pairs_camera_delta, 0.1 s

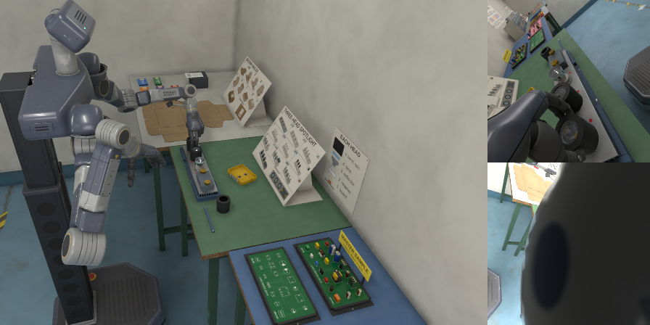R -316 32 1204, -6 81 58, 42 -51 76, 96, tips 15 -12 123, 21 106 124, 4 106 125, -13 107 122, -28 104 102. L -253 -108 1899, -6 82 57, -37 -55 75, 50, tips 16 -14 124, 24 -79 126, 7 -78 125, -10 -43 56, -22 -42 51. Base. Camera 1106, 7 -82 -57

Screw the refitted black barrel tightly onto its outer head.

R: position x=+0 y=+0 z=+0 rotation rx=+0.0 ry=+0.0 rz=+0.0 thumb thumb_x=+0 thumb_y=+0 thumb_z=+0 index index_x=+0 index_y=+0 index_z=+0 ring ring_x=+0 ring_y=+0 ring_z=+0 | L: position x=+0 y=+0 z=+1 rotation rx=-1.3 ry=+19.8 rz=+14.4 grip=-15 thumb thumb_x=-1 thumb_y=-8 thumb_z=-1 index index_x=+0 index_y=+5 index_z=-1 middle middle_x=+0 middle_y=+5 middle_z=-1 ring ring_x=+0 ring_y=+0 ring_z=+0 little little_x=+0 little_y=+0 little_z=+0 | base forward=+0 left=+0 turn_left=+0.0
